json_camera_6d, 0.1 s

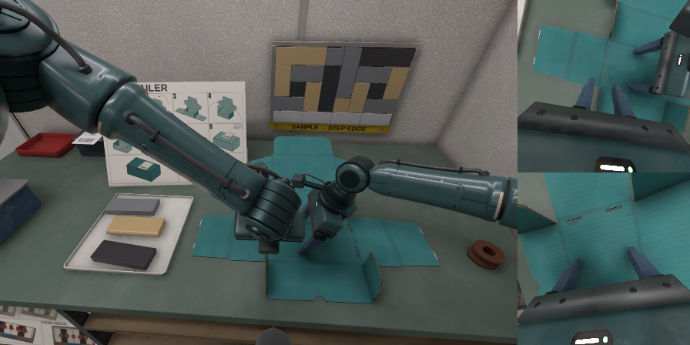R 106 149 599, -38 70 60, 6 -63 77, 84. L 20 123 498, 3 38 93, 100 3 -4, 32. Base. Camera 1381, 0 -78 -63
{"right": {"position": [0.106, 0.149, 0.599], "rotation": [-0.921, -0.333, -0.202, 0.059, -0.633, 0.772], "gripper": 0.084}, "left": {"position": [0.020, 0.123, 0.498], "rotation": [0.041, -0.926, 0.376, 0.999, 0.028, -0.040], "gripper": 0.032}, "base": [0.000, 0.000, 0.000]}

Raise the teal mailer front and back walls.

{"right": {"position": [0.107, 0.153, 0.603], "rotation": [-0.922, -0.332, -0.197, 0.066, -0.639, 0.766], "gripper": 0.083}, "left": {"position": [0.018, 0.157, 0.464], "rotation": [0.037, -0.930, 0.366, 0.999, 0.026, -0.035], "gripper": 0.032}, "base": [0.000, 0.000, 0.000]}
